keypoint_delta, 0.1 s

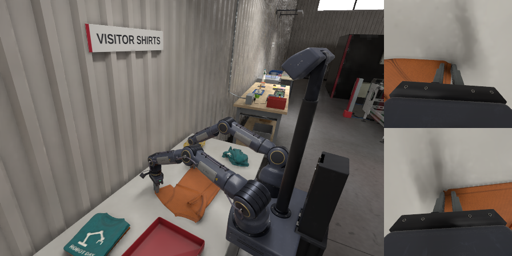R 41 875 1320, 0 100 0, 91 0 -42, 16. L -190 875 1049, 0 100 0, -54 0 84, 18. Base. Camera 889, 2 39 92, 100 -4 0

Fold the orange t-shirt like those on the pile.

R503503498504499499495499503 L501503499504500493496500506
